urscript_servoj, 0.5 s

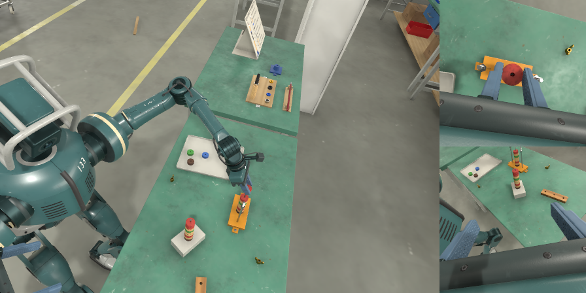R joints 50 68 6 128 -53 83 -7, 303 -199 354, 29 81 -50, 95 -31 4, 110. L joints -45 122 45 95 -91 63 50, 558 396 179, 47 15 -87, 29 -96 -1, 30. Torso joints 259. Base. Camera 683 -264 1045, -26 64 -72, 86 50 14
servoj([0.8651, 1.1832, 0.1032, 2.2406, -0.9185, 1.4484, -0.1149]) # right
rq_move(0) # right
servoj([-0.7925, 2.1329, 0.7847, 1.6596, -1.5900, 1.1042, 0.8749]) # left
rq_move(186) # left
set_torso([0.259])
set_base([0.000, 0.000, 0.0000])

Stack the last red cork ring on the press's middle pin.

servoj([-0.8551, 2.1269, 0.7402, 1.6839, -1.6460, 1.0131, 0.9287]) # left
rq_move(253) # left
set_base([0.000, 0.000, -0.0001])
